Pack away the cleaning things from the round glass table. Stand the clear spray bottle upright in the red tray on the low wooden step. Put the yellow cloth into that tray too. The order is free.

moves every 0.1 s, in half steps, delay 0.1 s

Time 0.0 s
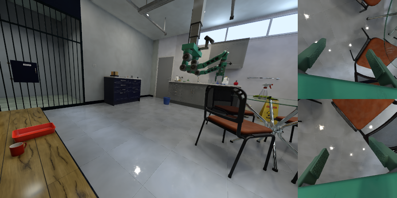C511 R740466585504600500475501403104e673440643 L799484676499600497538498407104e736449742

hold
B505500506
B517500520
B532500538
B544500553
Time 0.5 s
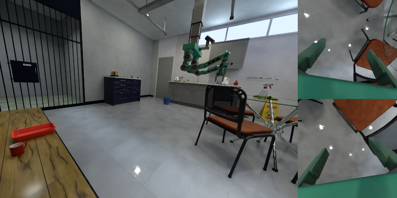C511 R747466585503600500478501402104e677441641 L802485678499600498541498409104e737449742

B550500560
B549501559
B541501549
B528500534
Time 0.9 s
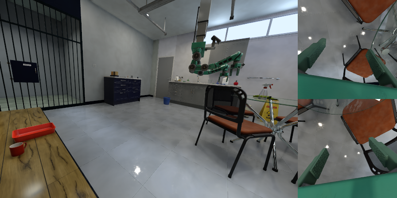C511 R782466585503600501493501400104e705440629 L822484685500600497555498416104e747449738

B512500515
hold
hold
hold
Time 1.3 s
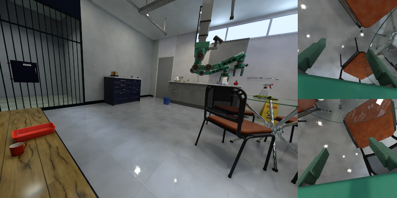C511 R795466587503600501500501400104e716440626 L829484689500600497560498420104e752449738

hold
hold
hold
R516502484497506497486
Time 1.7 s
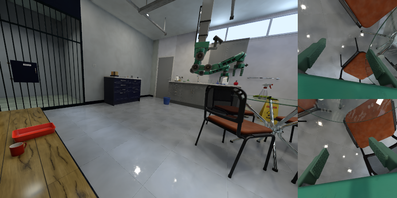C511 R795466587504600501499501400104e715440626 L829484689500600497560498420104e751449738

R535504467495516493500
R553506446492524490500e536510477
R567506432491530486500e543504470 Le500498500
R579508422490534482500
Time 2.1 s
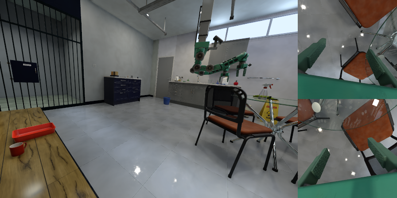C511 R803467579508600496487497401095e720442623 L829484689500600497560498420104e751449738

R583510416489538481500
R587508415488538479500
R585508415490536478500
R584510414491536475500
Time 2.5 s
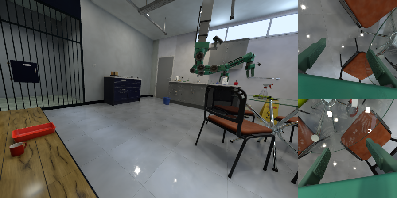C511 R820469563518597486462494408090e731444615 L829484689500600497560498420104e751449738

R583512416493536475500
R576520425495530479500
R565524437496524482500
R546528454495516487500
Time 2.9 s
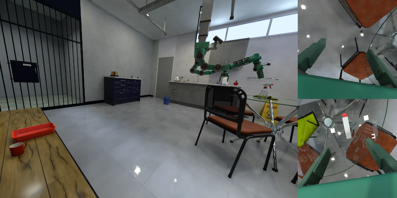C511 R836472546528593477441498419090e740441608 L829484689500600497560498420104e751449738

R527526474497508492500
R511520488499504496500
R505508496
hold
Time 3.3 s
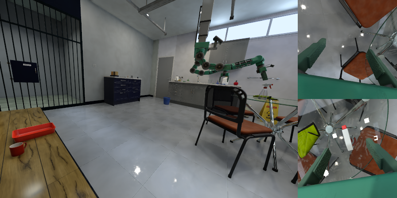C511 R841476541531592474436500423090e743439606 L829484689500600497560498420104e751449738

hold
hold
hold
R504520494
R511540490500498500487
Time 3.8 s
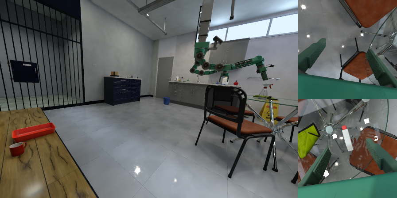C511 R841476541531591474436500423090e743439606 L829484689500600497560498420104e751449738

R516556486
R518554485499498498473
R515550488500498500500
R511540490500498500463
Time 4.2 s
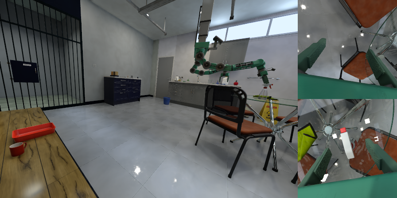C511 R844488538532591475437500422083e744439605 L829484689500600497560498420104e751449738

R510528492
R506524494
R504514499
R502504499
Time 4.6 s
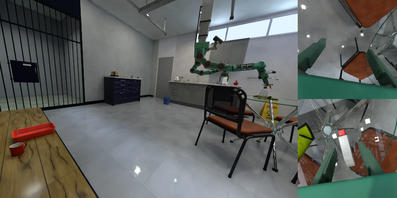C511 R846493537532592475438500422050e746438603 L829484689500600497560498420104e751449738

hold
R500500500498500501463
R500500500
hold
hold
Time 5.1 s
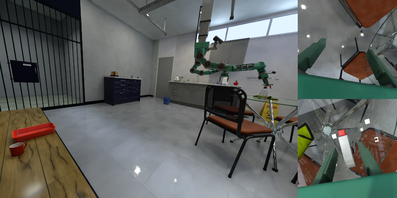C511 R846494537531591474438500422050e746438603 L829484689500600497560498420104e751449738

hold
hold
hold
hold
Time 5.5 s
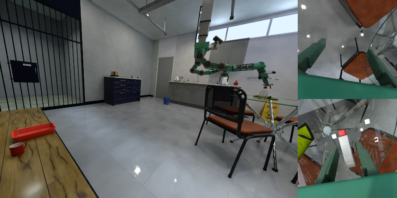C511 R846494537531591474438500422039e746438603 L829484689500600497560498420104e751449738

hold
hold
hold
hold
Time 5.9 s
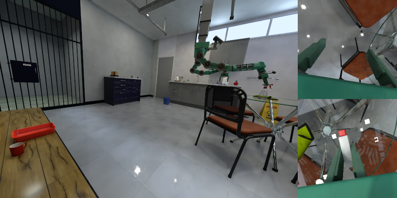C511 R846494537531591474438500422018e746438603 L829484689500600497560498420104e751449738

R500500500500500500494
hold
R500496500
R500482500
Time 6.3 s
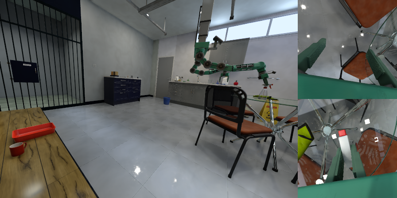C511 R846494537531591474438500422018e746438603 L829484689500600497560498420104e751449738

R496460501
R483436512500498500500
R464422525
R443430543500496500500
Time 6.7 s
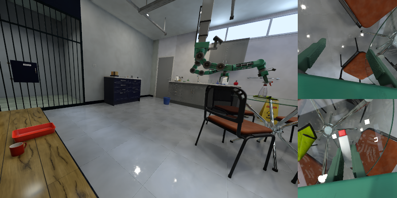C511 R844484538532591474438499421017e745438604 L829484689500600497560498420104e751449738

R426448555502494499500
R415464566503494501500
R411472567501494502500
R413476566501494502500
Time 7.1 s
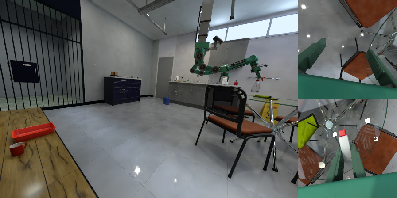C511 R829474550533591476441500419017e734448611 L829484689500600497560498420104e752448738

R411478567501494502500
R410478565501496502500
R410478565500494500500
R411478567502494499500
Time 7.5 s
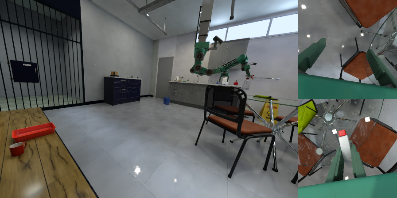C511 R810469564534591477444499417017e720457620 L829484689500600497560498420104e752448738

R411478567503494501500
R410476565501494502500
R412476564501494502500
R414478564501494502500
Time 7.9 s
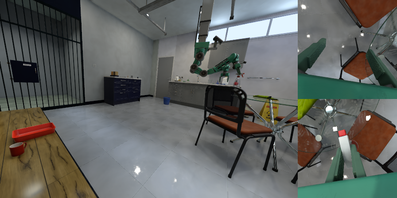C511 R792464577535591478448500415017e706461629 L829484689500600497560498420104e752448738

R420480562
R435484550501496502500
R451488536
R474494517
